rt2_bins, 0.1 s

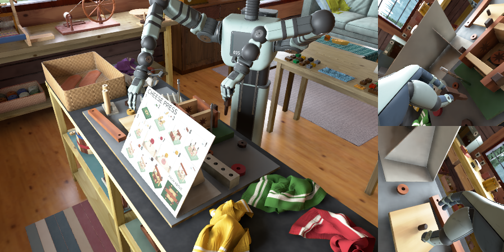R 550 -353 946, 1 0 -100, 100 -5 1, 61, tips 13 5 104, 20 78 105, 5 78 105, -8 34 55. L 488 42 1033, 0 0 -100, -89 46 0, 3, tips 13 -27 104, 14 -48 106, 5 -38 53, -8 -36 46. Base. Camera 1566 372 1633, -76 -35 -55, -42 91 0

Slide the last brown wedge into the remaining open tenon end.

0 129 123 121 128 128 128 121 128 129 128 128 125 128 128 125 128 128 128 128 118 113 134 128 128 124 255 128 128 128 128 128 128 128 128 128 128 128 128 128 128 128
